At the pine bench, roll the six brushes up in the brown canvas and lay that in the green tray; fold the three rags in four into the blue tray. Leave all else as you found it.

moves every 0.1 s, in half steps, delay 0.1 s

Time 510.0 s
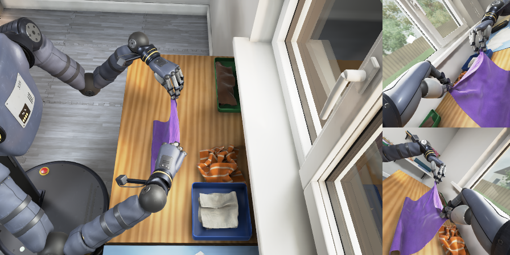C553 R494735397515580558521440577000t510552622i521541622m500556627r489543619l473549610e419744324 L495727453540582459442557558000t513454623i522449626m509446628r489457620l472451609e409758491

R510532501502494500500 L514538500498498498500e479508512
R510530501502494500500 L514538500e481506508
R508526499502494500500 L510530501500498498500
R504516500500496500500 L506520499
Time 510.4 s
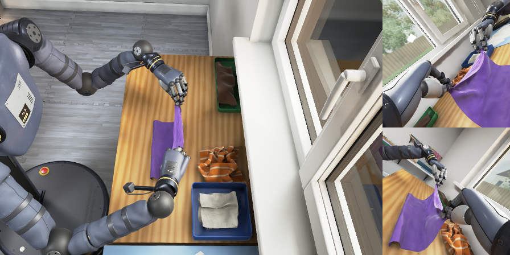C553 R497742398513579560516438577000t510553622i520542622m500556627r489543619l473549610e419745328 L498736453541581459442558557000t513454623i522449626m509446628r489457620l472451609e405760493

R502506500
L500502500
R500500500 L500500500
hold
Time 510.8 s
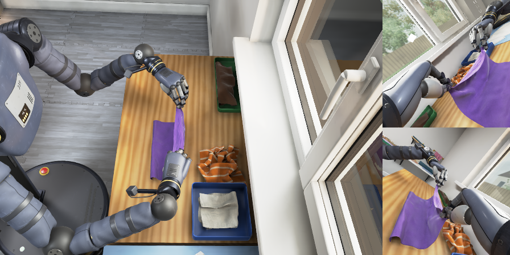C553 R497744398512579560515438577000t510553622i520542622m500556627r489543619l473549610e420745328 L499739453542581459442559557000t513454623i522449626m509446628r489457620l472451609e404761493

hold
hold
R494490499 L494488501
R486476500498500500500 L486474500500504502500
R478458500496500500500 L474456501502508504500
